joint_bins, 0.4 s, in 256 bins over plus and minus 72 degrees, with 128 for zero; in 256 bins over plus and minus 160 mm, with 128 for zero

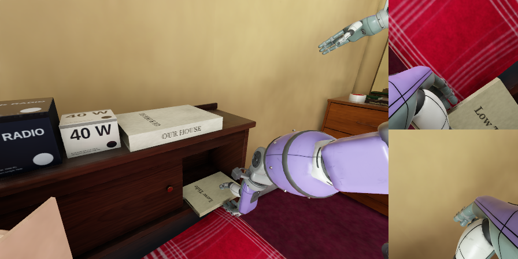R joints 148 37 -63 120 -113 98 -44, 519 -32 1157, 48 64 -60, 78 -62 -4, 96, tips 15 -12 123, 21 106 124, 4 106 125, -13 107 122. L joints 109 91 -105 109 60 -38 -142, 475 468 680, 88 7 -46, 46 3 89, 45, tips 15 -17 125, 21 -77 125, 4 -77 126, -12 -77 122. Torso joints 262. Camera 106 794 1094, 82 -46 -35, -49 -87 1

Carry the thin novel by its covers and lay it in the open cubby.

128 128 128 128 128 128 128 255 128 128 128 128 128 128 128 128 128 128 128 128 131 117 134 114 146 117 114 140 128 131 128 128 126 128 128 126 128 128 126 128 128
